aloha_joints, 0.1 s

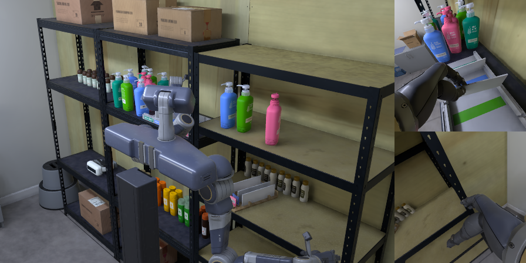R joints 91 14 -20 89 70 -83 -2, 381 -482 131, 61 63 -49, 72 -70 0, 96, tips 15 -12 123, 21 106 124, 4 106 125, -13 107 122, -28 104 102. L joints 19 98 54 37 -71 -74 46, 621 623 420, 42 0 -91, 0 -100 0, 0, tips 15 -39 124, 24 -53 126, 7 -54 125, -10 -43 56, -22 -42 51. Torso joints 833. Base. Camera -833 -1067 1139, 64 67 -37, 72 -69 0
[0.323, 1.703, 0.949, 0.649, -1.242, -1.287, 0.805, 0.00, 0.015, -0.039, 0.124, 0.024, -0.053, 0.126, 0.007, -0.054, 0.125, -0.010, -0.043, 0.056, -0.022, -0.042, 0.051, 1.594, 0.249, -0.342, 1.551, 1.213, -1.441, -0.029, 1.00, 0.015, -0.012, 0.123, 0.021, 0.106, 0.124, 0.004, 0.106, 0.125, -0.013, 0.107, 0.122, -0.028, 0.104, 0.102, 0.833, 0.000, 0.000, 0.000]

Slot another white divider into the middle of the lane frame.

[0.304, 1.683, 0.939, 0.678, -1.252, -1.275, 0.831, 0.00, 0.017, -0.055, 0.118, 0.022, -0.044, 0.123, 0.006, -0.047, 0.121, -0.010, -0.043, 0.056, -0.022, -0.041, 0.051, 1.594, 0.249, -0.342, 1.550, 1.214, -1.440, -0.030, 1.00, 0.015, -0.012, 0.123, 0.021, 0.106, 0.124, 0.004, 0.106, 0.125, -0.013, 0.107, 0.122, -0.028, 0.104, 0.102, 0.833, 0.000, 0.000, 0.000]
